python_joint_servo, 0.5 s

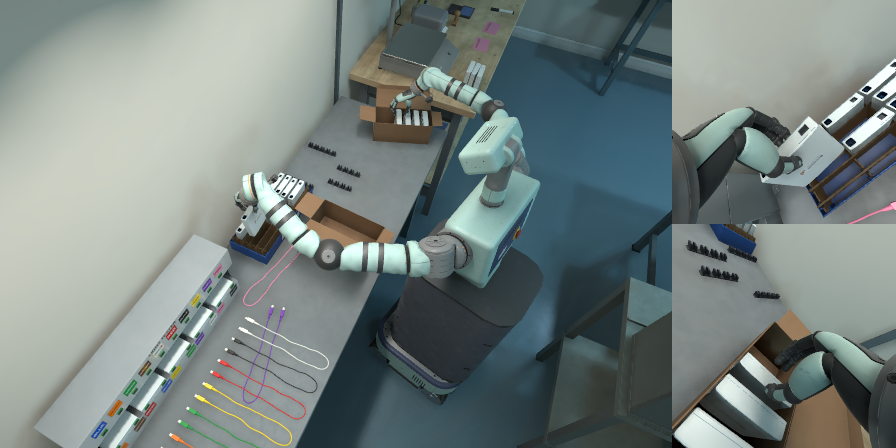R joints 63 71 -44 65 124 -74 -13, 610 -410 128, -1 1 -100, 81 58 0, 28, tips 13 19 105, 20 60 106, 5 59 105. L joints 75 56 -24 53 91 -104 50, 655 416 215, -13 -15 -98, -96 -22 16, 18, tips 14 -23 105, 20 -54 105, 5 -53 105. Torso joints 237. Base. Camera -84 922 1348, 35 -46 -81, -77 -64 3
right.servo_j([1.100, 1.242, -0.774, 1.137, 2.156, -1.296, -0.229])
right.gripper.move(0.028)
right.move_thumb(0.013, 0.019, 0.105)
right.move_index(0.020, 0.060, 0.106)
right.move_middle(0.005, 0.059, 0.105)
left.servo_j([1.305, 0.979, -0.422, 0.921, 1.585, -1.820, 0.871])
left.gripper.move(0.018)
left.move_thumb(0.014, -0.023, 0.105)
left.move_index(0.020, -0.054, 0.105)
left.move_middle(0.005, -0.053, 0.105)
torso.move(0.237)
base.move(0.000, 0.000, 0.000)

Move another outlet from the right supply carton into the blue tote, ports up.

right.servo_j([1.097, 1.244, -0.771, 1.135, 2.149, -1.291, -0.239])
left.servo_j([1.299, 0.981, -0.424, 0.935, 1.576, -1.814, 0.875])
left.gripper.move(0.003)
left.move_thumb(0.014, -0.038, 0.100)
left.move_index(0.019, -0.047, 0.103)
left.move_middle(0.005, -0.046, 0.103)
base.move(0.000, 0.000, -0.001)
